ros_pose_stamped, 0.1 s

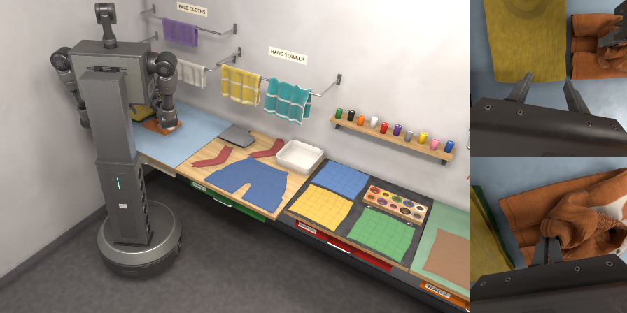R 437 -91 820, 3 5 -100, -48 -88 -5, 4. L 434 84 879, 27 -26 -93, -69 -72 0, 60. Base. Camera -1670 -695 2112, 80 3 -60, 6 -100 3
right_pose: {position: {x: 0.4372, y: -0.0914, z: 0.8204}, orientation: {x: -0.969, y: 0.248, z: -0.007, w: 0.025}}
right_gripper: {position: 0.0045}
left_pose: {position: {x: 0.4335, y: 0.0835, z: 0.8789}, orientation: {x: 0.912, y: -0.364, z: 0.175, w: 0.070}}
left_gripper: {position: 0.0598}
base: {forward: 0.0000, left: 0.0000, turn_left: 0.000}

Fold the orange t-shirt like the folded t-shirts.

right_pose: {position: {x: 0.4378, y: -0.0907, z: 0.8190}, orientation: {x: -0.968, y: 0.248, z: -0.007, w: 0.027}}
right_gripper: {position: 0.0034}
left_pose: {position: {x: 0.4334, y: 0.0833, z: 0.8790}, orientation: {x: 0.912, y: -0.365, z: 0.175, w: 0.070}}
